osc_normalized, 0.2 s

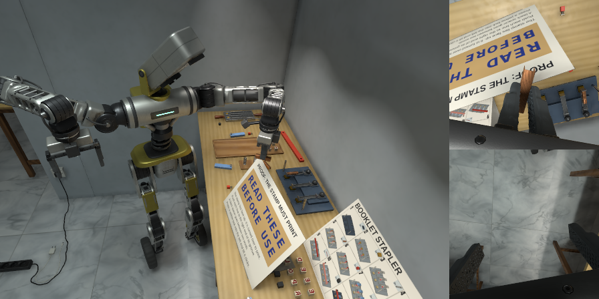R 317 -340 420, 0 0 -100, 0 100 0, 110. L 441 271 341, 0 -1 -100, -66 75 0, 12. Base. Camera 1068 -269 1009, -67 39 -63, 48 88 4

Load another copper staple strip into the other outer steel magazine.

[0.000, 0.000, 0.000, 0.000, 0.000, 0.000, -1.00, 0.079, 0.152, 0.060, -0.003, -0.001, 0.090, 0.85, 0.000, 0.000, 0.000]
